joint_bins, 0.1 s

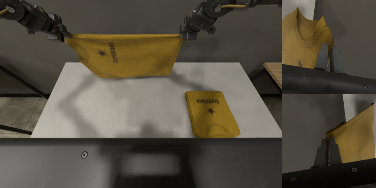R joints 112 30 -117 97 -54 -21 65, 700 -229 410, 67 0 -74, -74 0 -67, 5. L joints 111 51 -115 92 -49 -15 39, 701 404 410, 67 0 -74, 74 0 67, 7. Torso joints 893. Base. Head 0 60. Camera 117 0 772, 50 0 -87, 0 -100 0

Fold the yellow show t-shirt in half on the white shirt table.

126 129 127 136 125 124 135 15 125 132 129 135 127 124 130 16 128 128 128 128 128 128
